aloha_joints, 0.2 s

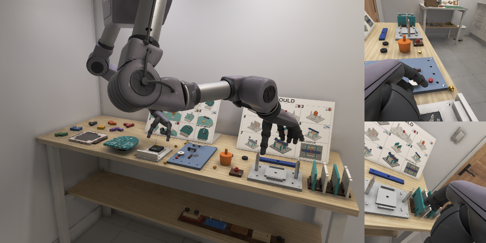R joints -28 24 122 24 -47 -3, 359 -321 221, 13 3 -99, 96 26 14, 96, tips 15 -12 123, 26 105 124, 5 106 125, -16 106 122, -40 102 103. L joints -30 22 99 73 -67 -46, 149 221 81, -43 -43 -79, -75 66 5, 60, tips 15 4 124, 25 -98 126, 5 -44 74, -11 -40 66, -27 -38 60. Torso joints 790. Base. Camera -191 -904 511, 36 89 -28, 93 -37 2
[-0.531, 0.379, 1.720, 1.278, -1.166, -0.798, 0.63, 0.015, 0.004, 0.124, 0.025, -0.098, 0.126, 0.005, -0.044, 0.074, -0.011, -0.040, 0.066, -0.027, -0.038, 0.060, -0.492, 0.427, 2.132, 0.412, -0.816, -0.055, 1.00, 0.015, -0.012, 0.123, 0.026, 0.105, 0.124, 0.005, 0.106, 0.125, -0.016, 0.106, 0.122, -0.040, 0.102, 0.103, 0.790, 0.000, 0.000, 0.000]

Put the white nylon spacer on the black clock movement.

[-0.524, 0.345, 1.783, 1.202, -1.207, -0.849, 0.48, 0.015, -0.007, 0.120, 0.024, -0.087, 0.123, 0.005, -0.044, 0.074, -0.011, -0.040, 0.066, -0.027, -0.038, 0.059, -0.492, 0.428, 2.132, 0.412, -0.816, -0.054, 1.00, 0.015, -0.012, 0.123, 0.026, 0.105, 0.124, 0.005, 0.106, 0.125, -0.016, 0.106, 0.122, -0.040, 0.102, 0.103, 0.790, 0.000, 0.000, 0.000]
